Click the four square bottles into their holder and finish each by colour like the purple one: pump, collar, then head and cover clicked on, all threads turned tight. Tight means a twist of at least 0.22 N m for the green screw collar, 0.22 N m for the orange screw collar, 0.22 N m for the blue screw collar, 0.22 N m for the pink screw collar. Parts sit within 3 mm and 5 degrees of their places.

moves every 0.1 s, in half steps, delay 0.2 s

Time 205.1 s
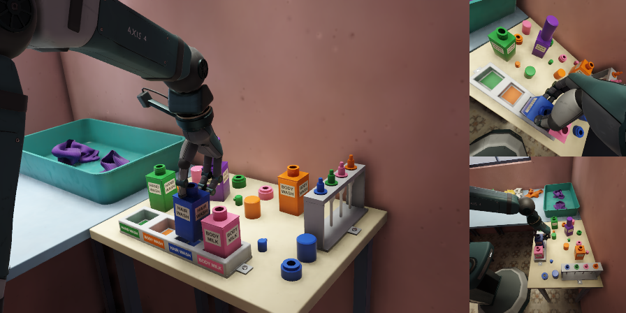C521 R473588438468591473558541570037t515520624i524572625m506573626e442500352

R500524500
R500520500
R500512500
hold
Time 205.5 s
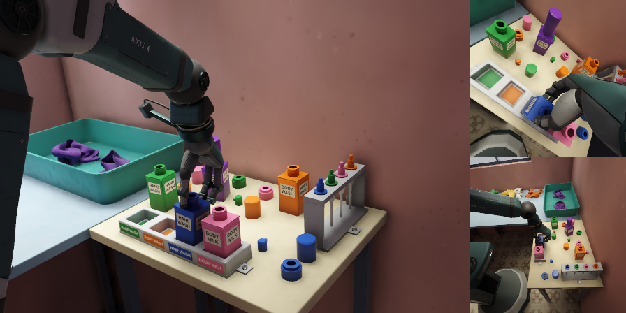C521 R473593438468591473558542570037t515520624i524571625m507573626e443501354

hold
R500500500t500514497i500493499m499491497
Rt500505499i500498499m500497499
Rt500499500i500501500m500501500
Rt500497500i500503500m500503500
Rt500495500i500505500m500505500
Rt499487500i500514500m500514500
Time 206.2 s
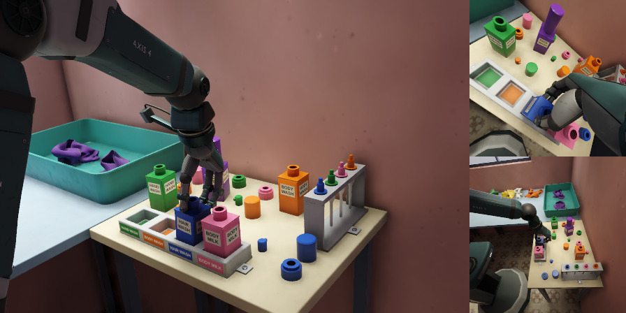C521 R473594438468591473558541570038t516520624i524572625m507573626e443501354

Rt499489500i500511500m500511500
Rt500494500m499506500
hold
hold
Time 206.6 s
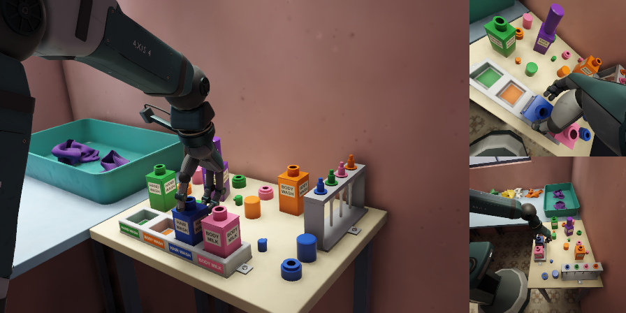C521 R473594438468591473558541570057t515511624i524582626m507583626e443501354

R499496502
R496472507
R491450518500498500500
R479446544502494501500
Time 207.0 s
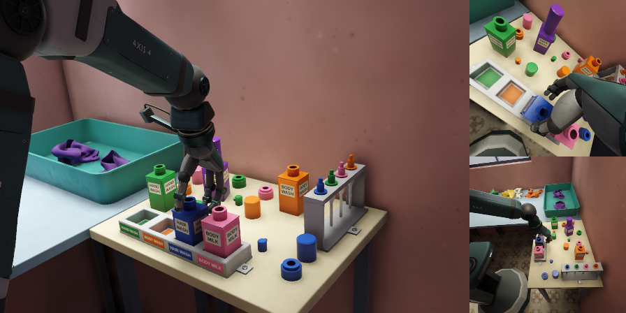C521 R473594438468591473558541570063t515508624i524586626m506586626e443501354

R467458569503492499500
R459474585503490499500
R455484592502492501500
R454492594503492502500
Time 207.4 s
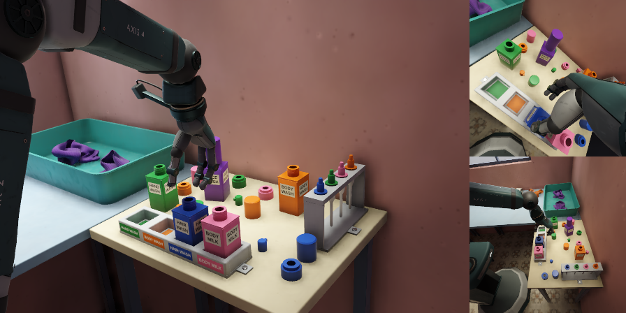C521 R469584447469591473555541573063t515508624i524586626m506586626e442502357

R453496596504492500500
R452496593504494500500
R454500589504496500500
R461504579504496500500
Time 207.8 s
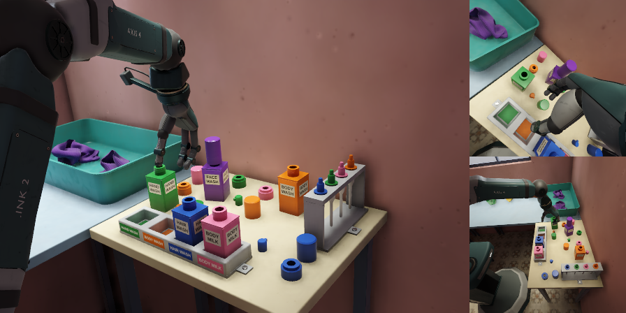C521 R459581467470591472550540577063t515508624i524586626m506586626e442511372

R467506567
R477508542502498501500
R489510521
R495506508503500499500
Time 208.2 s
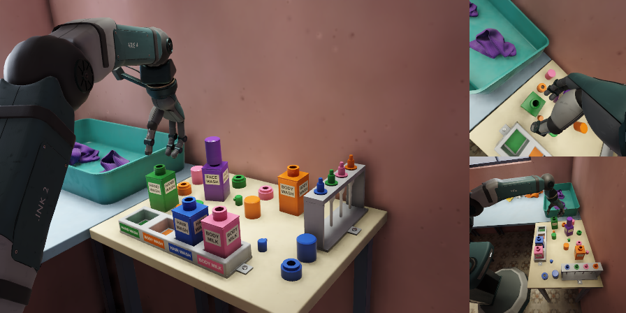C521 R451582485470592473547539579063t515508624i524586626m506586626e441523386

hold
hold
hold
R501518498t500507500i500495500m500495499
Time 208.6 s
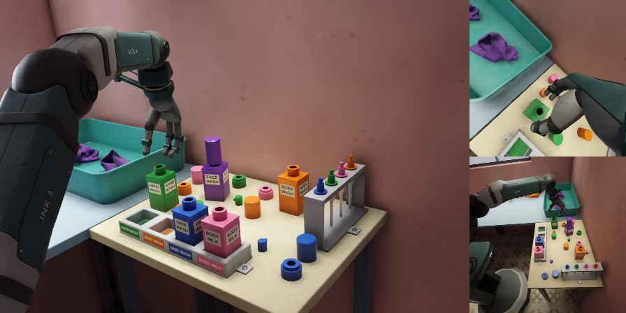C521 R449583488470592474547538580063t515508624i524586626m506586626e440525389

R501534498
R502540501t500506500i500495500m500495500
R502540501t500504500i500495500m500495500
R500538500t500504500i500495500m500495500
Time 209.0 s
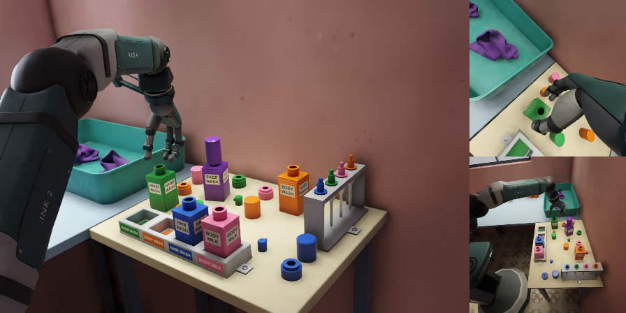C521 R449587488470592474547538580055t515512624i524582626m506582625e440525389

R500532500t500504500i500495500m500495500
R500518500t500504500i500495500m500495500
R501506498t500504500i500494500m500495500
Rt500504500i500494500m500495500
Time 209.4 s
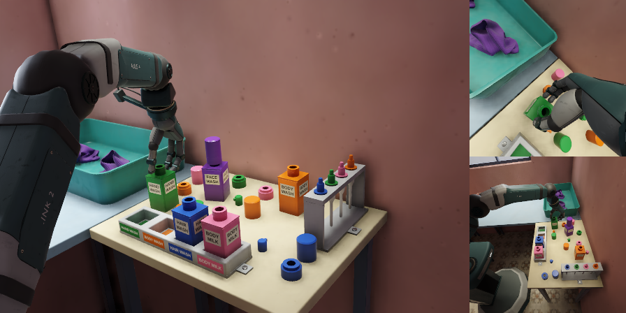C521 R449595488470592474547538580044t515517624i524576626m506576625e440526389

Rt500502500i500498500m500499500
Rt500510499i499496499m500496499
R500494500t501518496i499493498m500493497
R499470497t501520496i499492498m500492497
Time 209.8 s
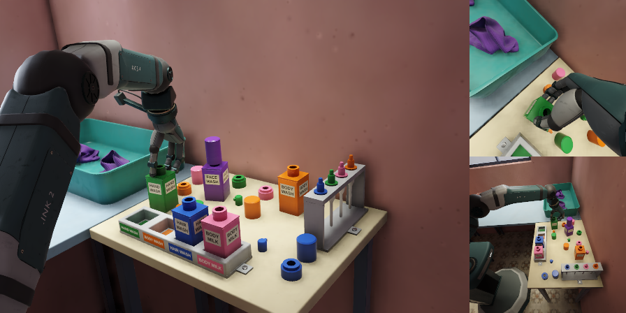C521 R449596488470592474547538580038t515519625i524572626m506572626e440526389

R498444492t502520496i499489498m500489497
R494430472502504501500t502519496
R489434450502506501500
R487458425503508502500
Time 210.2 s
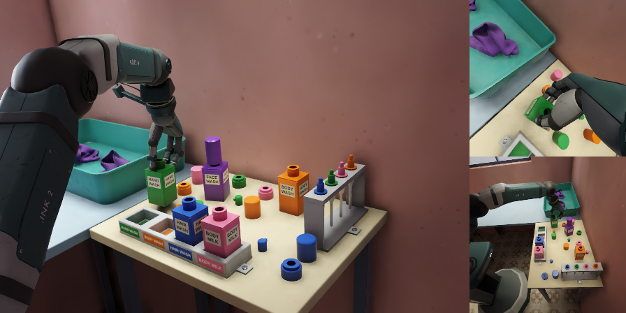C521 R449590487470592474547538580035t515522624i524571625m506572625e440524388

R484486411503510502500
R483504413503510502500
R485514428503508502500
R490516456
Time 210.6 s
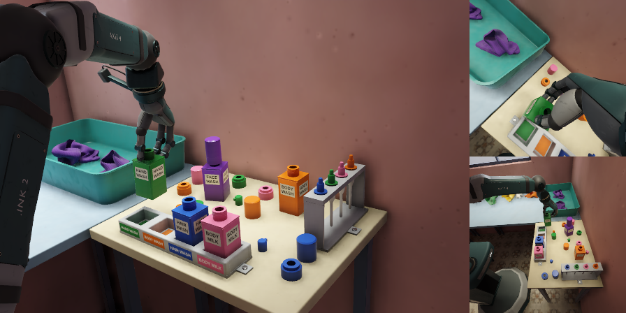C521 R447581475468592478550536578035t515522624i524571626m507572626e437510372

R497512479
R502508494
R501504498
R500502500
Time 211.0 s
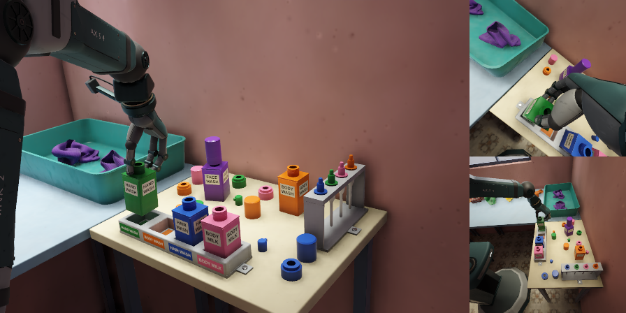C521 R444584462466592482554535577035t515522624i524571626m507572626e436504362

Rt503519495m499489496
hold
hold
hold
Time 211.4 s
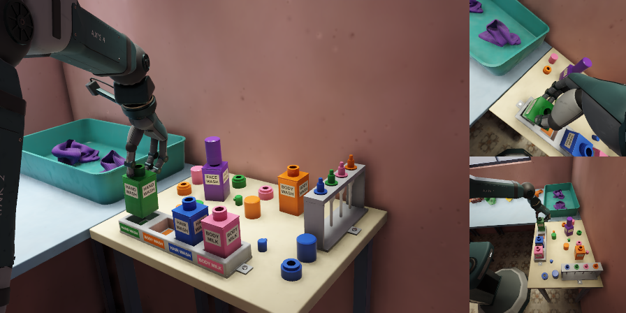C521 R444584462466592481553535577035t515522624i524571626m506572626e436504362

R503506499498508503500
R503512499495514504500
R502518501495510504500
R500522500499504502500
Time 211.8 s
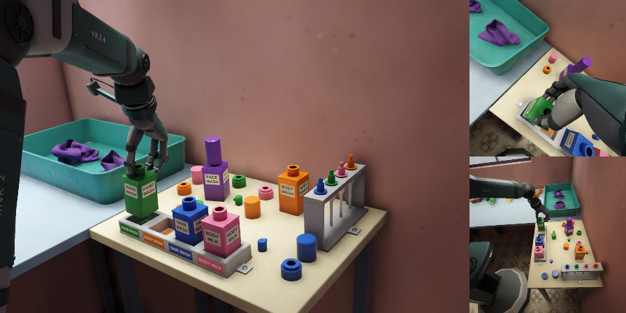C521 R444585462465592481555536575035t515522624i524571626m506572625e436504362

R500524500
R500522500
R500522500
R498520499
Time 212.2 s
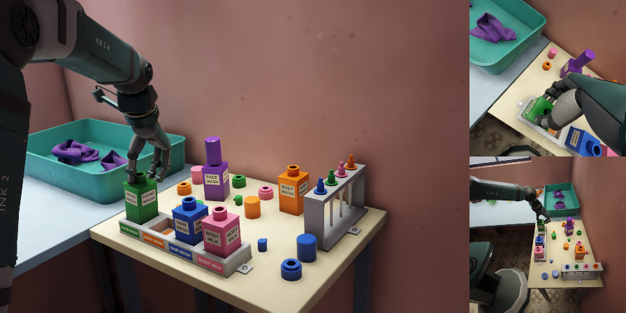C521 R444589462462591482558539572035t515522624i524571626m506572625e436505364

R498512499
R500504500
hold
hold
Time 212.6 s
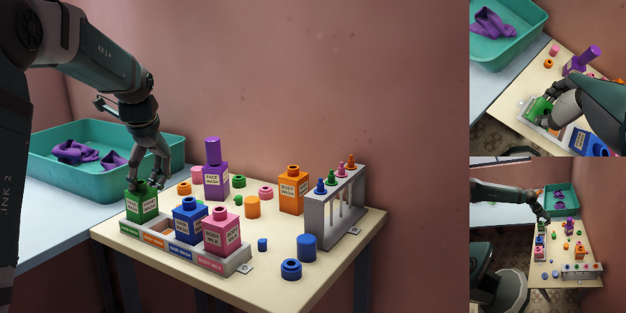C521 R444594462462591482558539572035t515522624i524571626m506572625e436506365

Rt502510498i499495499m500494498
Rt500501500i500500501m500500501
Rt500498500i500502500m500502500
Rt500496500i500504500m500504500
Rt500490500i500512499m500510499
